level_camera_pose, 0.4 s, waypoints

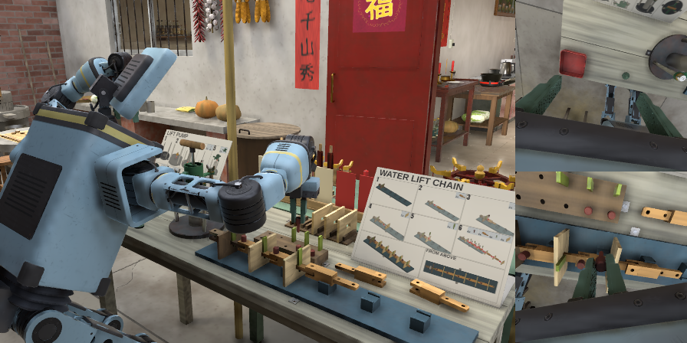R 107 495 1186, 0 100 1, 95 0 -30, 15. L -506 281 1694, 0 100 0, 76 0 -65, 110. Base. Camera 648, -1 29 96, 100 2 0
R527624547500600501595500470015 L373570674500600500576500435110 B500500500

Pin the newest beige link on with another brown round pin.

R532624529500600500583500444000 L374570674
